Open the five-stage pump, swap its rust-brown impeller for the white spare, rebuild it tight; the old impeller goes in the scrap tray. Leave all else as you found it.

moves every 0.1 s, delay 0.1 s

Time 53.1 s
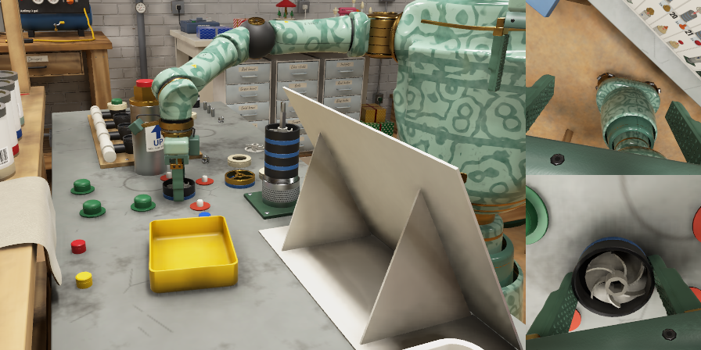C520 R462601500500600500487500599067e501527559 L597530417500600501423500564110e667494423

hold
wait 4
R500499500500500500519
hold
hold
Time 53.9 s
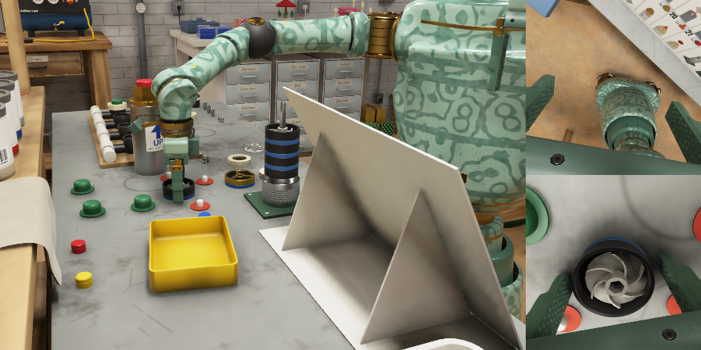C520 R462601500500600500487500599086e501527558 L597530417500600501423500564110e667494423

R501493501
R501484501
R503472500
R507462499500501500500
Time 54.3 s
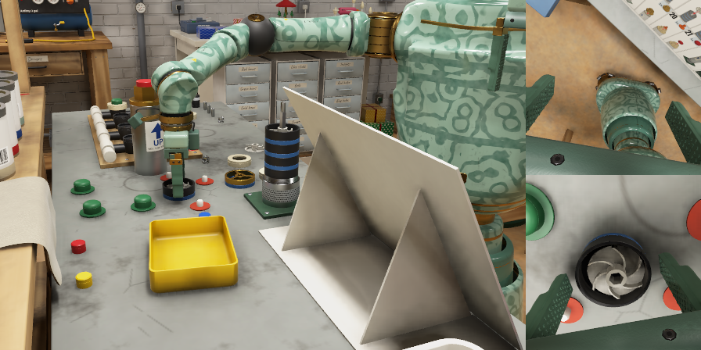C520 R463595500500600500487500599086e500524560 L597530417500600501423500564110e667494423

R514458498500502500500
R524457496500503500500
R532459494500505500500
R536462493500505500500
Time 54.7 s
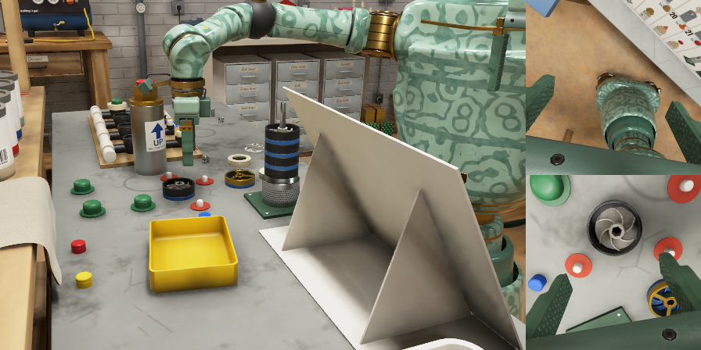C520 R475574498499600499493501600086e501514565 L597530417500600501423500564110e667494423

R540465493500505499500
R542468492500506499500
R544470492500506499500
R545472491500506499500
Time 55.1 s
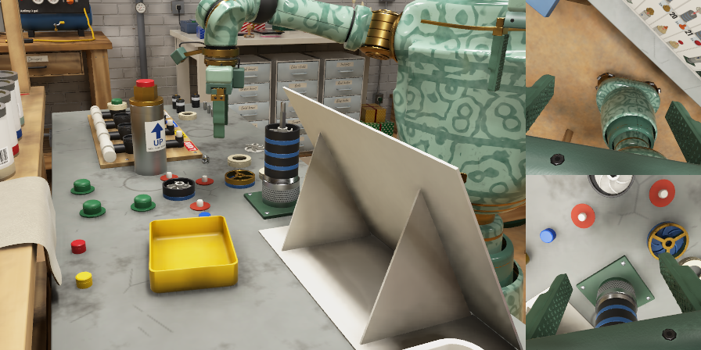C520 R491562495499600499501501600086e502507567 L597530417500600501423500564110e667494423

R547476491500507499500
R548480491500507499500
R543488492500506499500
R535498494500504499500
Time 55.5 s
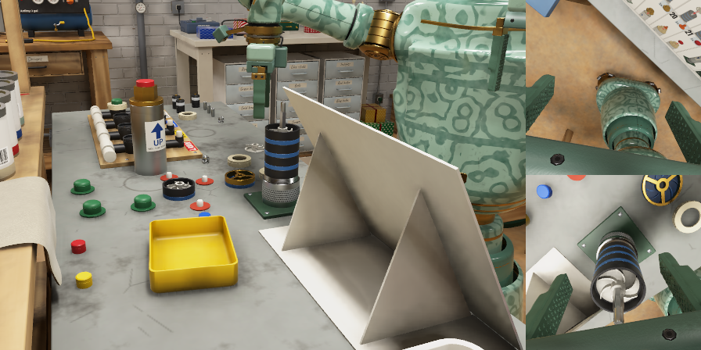C520 R510554492499600499511501599086e503502564 L597530417500600501423500564110e667494423

R523510496500503499500
R510520498
R503524500
R501524501
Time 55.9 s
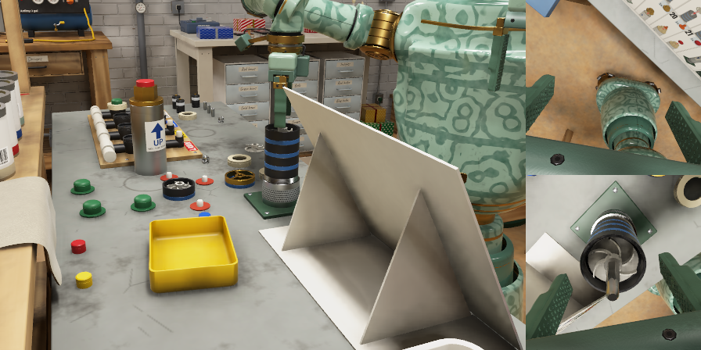C520 R516561491500600500514500599086e503506562 L597530417500600501423500564110e667494423

R501519501
R501512500
R500506500
hold
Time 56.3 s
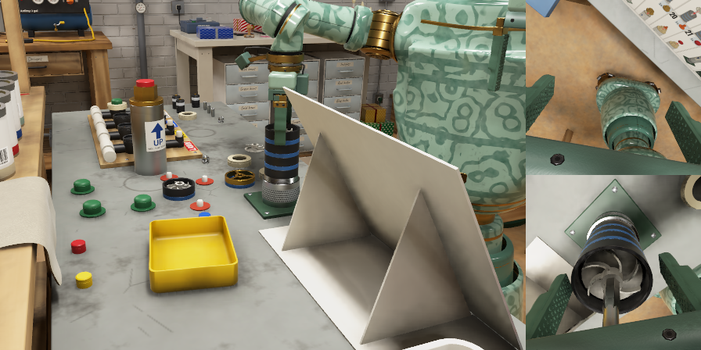C520 R516567491500600500514500599086e502509562 L597530417500600501423500564110e667494423

hold
R501499501500500500460
R501499501500500500460
R500499501500500500460
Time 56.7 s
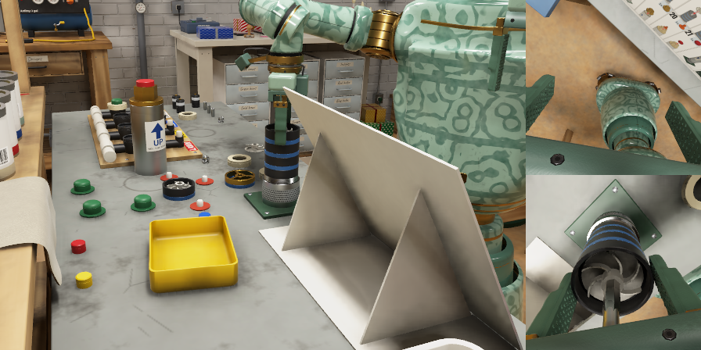C520 R516567491500600500514500599067e502509562 L597530416500600501423500564110e667494423

R500499501500500500490
R500499501500500500490
R500499501500500500490
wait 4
R500490501
R500481501
R501472500
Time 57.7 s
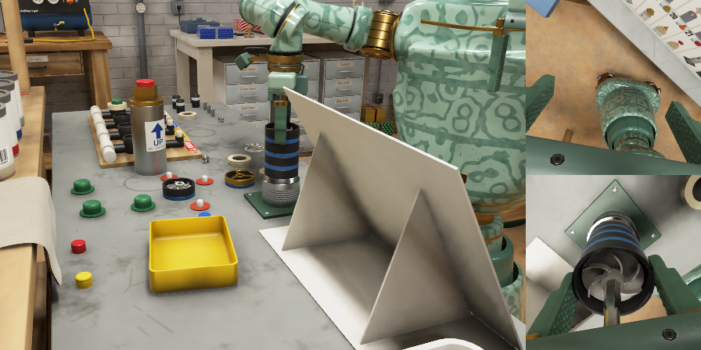C520 R516565491501600500513500599067e502508562 L597530416500600501423500564110e667494423

R501468500
R500464500
R500465500
R501470501
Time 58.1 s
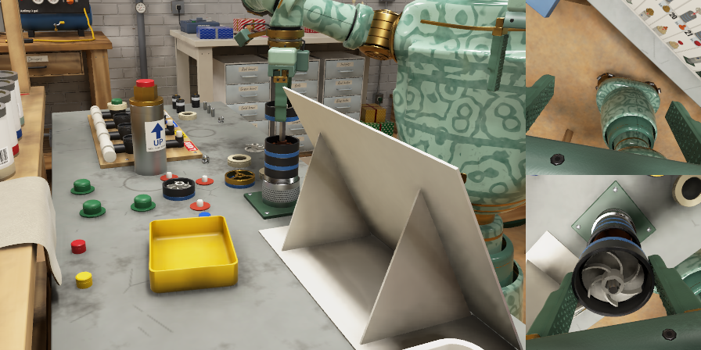C520 R516551491500600500514500599067e504502563 L597530416500600501423500564110e667494423

R500475501
R501484501
R501502500
R500506500
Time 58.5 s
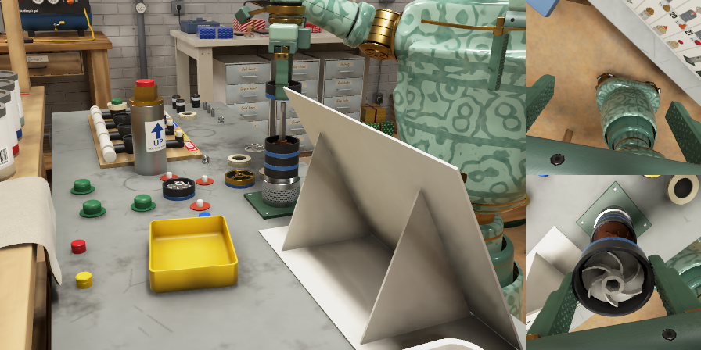C520 R516547491500600500514500599067e505499562 L597530417500600501423500564110e667494423

hold
R501497501
R499490502
R496483505
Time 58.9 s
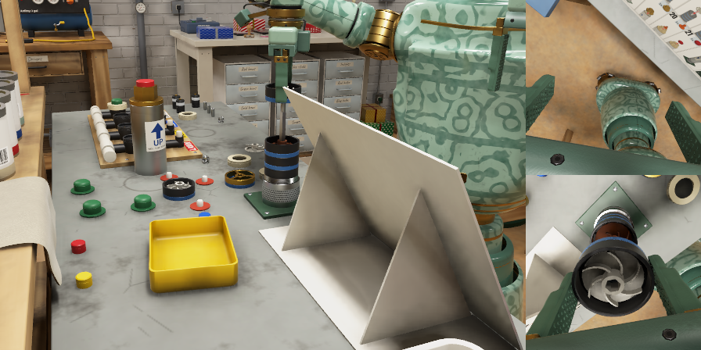C520 R516546491500600500513500599067e505498563 L597530417500600501423500564110e667494423

R491483512501502500500
R484489519501503500500
R476500528500504500500
R470509536500506501500
